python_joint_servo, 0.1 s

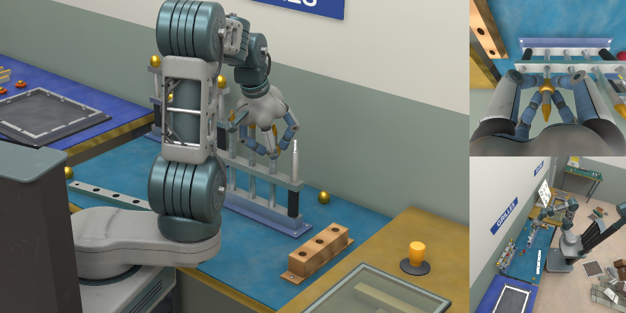R joints 70 -79 2 119 11 40 -29, 507 -141 992, 33 -9 -94, 82 52 24, 25, tips 0 -23 156, 21 0 156, 0 21 156, -24 0 156. Torso joints 582. Base. Camera -829 -721 1709, 80 40 -45, 45 -90 -1
arm.servo_j([1.216, -1.384, 0.031, 2.085, 0.185, 0.701, -0.510])
arm.gripper.move(0.025)
arm.move_thumb(0.000, -0.023, 0.156)
arm.move_index(0.021, 0.000, 0.156)
arm.move_middle(0.000, 0.021, 0.156)
arm.move_ring(-0.024, 0.000, 0.156)
torso.move(0.582)
base.move(0.000, 0.000, 0.000)

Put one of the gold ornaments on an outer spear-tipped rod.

arm.servo_j([1.352, -1.523, 0.156, 2.051, 0.173, 0.610, -0.485])
arm.gripper.move(0.011)
arm.move_thumb(0.000, -0.009, 0.150)
arm.move_index(-0.001, 0.000, 0.145)
arm.move_middle(-0.001, 0.000, 0.145)
arm.move_ring(-0.002, 0.000, 0.145)
torso.move(0.583)
